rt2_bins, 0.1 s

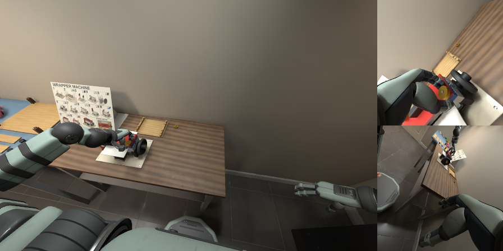R 299 -392 189, 0 0 -100, 42 91 0, 79, tips 13 -7 104, 20 85 106, 5 85 105, -9 34 55. L 424 378 151, 1 1 -100, -100 0 -1, 35, tips 12 -15 104, 19 -63 105, 5 -63 105, -8 -34 55. Base. Camera 129 14 688, 65 12 -75, 18 -98 0

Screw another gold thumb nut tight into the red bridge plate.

0 128 128 128 128 128 128 4 128 128 128 128 128 128 128 128 128 128 128 128 128 128 128 128 128 128 170 128 128 128 128 128 128 128 129 128 128 128 128 128 128 128
